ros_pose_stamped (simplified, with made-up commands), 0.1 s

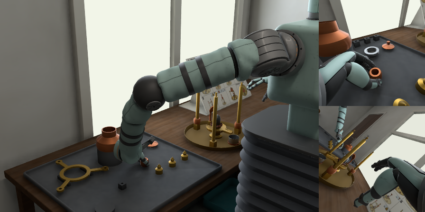R 378 -369 152, 36 52 -78, 44 64 63, 81, tips 13 -9 103, 20 89 104, 5 89 105. L 458 265 24, -11 -63 -77, -99 17 0, 25, tips 13 -20 104, 20 -57 105, 6 -58 105. Base. Camera -409 1063 698, 66 -66 -36, -71 -70 0
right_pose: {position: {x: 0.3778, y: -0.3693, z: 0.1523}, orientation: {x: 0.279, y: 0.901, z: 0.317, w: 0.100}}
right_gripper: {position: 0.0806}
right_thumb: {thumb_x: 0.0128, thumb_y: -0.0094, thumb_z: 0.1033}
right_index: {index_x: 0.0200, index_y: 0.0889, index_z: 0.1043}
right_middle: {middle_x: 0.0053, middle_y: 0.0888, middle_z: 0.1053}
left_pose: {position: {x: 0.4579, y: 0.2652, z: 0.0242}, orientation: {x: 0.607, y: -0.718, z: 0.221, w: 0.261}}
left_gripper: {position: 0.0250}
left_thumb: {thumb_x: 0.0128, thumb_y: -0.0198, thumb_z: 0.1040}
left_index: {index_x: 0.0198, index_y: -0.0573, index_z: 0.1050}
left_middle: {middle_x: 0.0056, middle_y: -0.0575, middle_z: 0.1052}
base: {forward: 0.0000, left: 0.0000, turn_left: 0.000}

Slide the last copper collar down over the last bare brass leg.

right_pose: {position: {x: 0.3777, y: -0.3693, z: 0.1523}, orientation: {x: 0.279, y: 0.901, z: 0.317, w: 0.100}}
right_thumb: {thumb_x: 0.0126, thumb_y: -0.0103, thumb_z: 0.1033}
right_middle: {middle_x: 0.0054, middle_y: 0.0886, middle_z: 0.1053}
left_pose: {position: {x: 0.4580, y: 0.2652, z: 0.0244}, orientation: {x: 0.606, y: -0.718, z: 0.221, w: 0.261}}
left_gripper: {position: 0.0099}
left_thumb: {thumb_x: 0.0137, thumb_y: -0.0351, thumb_z: 0.0998}
left_index: {index_x: 0.0190, index_y: -0.0501, index_z: 0.1035}
left_middle: {middle_x: 0.0053, middle_y: -0.0497, middle_z: 0.1027}
base: {forward: 0.0001, left: 0.0000, turn_left: 0.000}
